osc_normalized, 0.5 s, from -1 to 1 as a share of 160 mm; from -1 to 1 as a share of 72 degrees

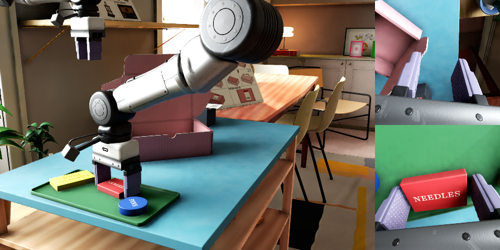R 0 -139 19, 0 0 -100, 46 89 0, 86. L 276 47 277, 0 0 -100, 53 85 0, 45. Base. Camera -698 -441 341, 95 20 -25, 20 -98 0

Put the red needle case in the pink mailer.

[0.000, 0.000, 0.000, 0.000, 0.000, 0.000, -0.70, 0.000, 0.000, 0.000, 0.000, 0.000, 0.000, 0.04, 0.000, 0.000, 0.000]
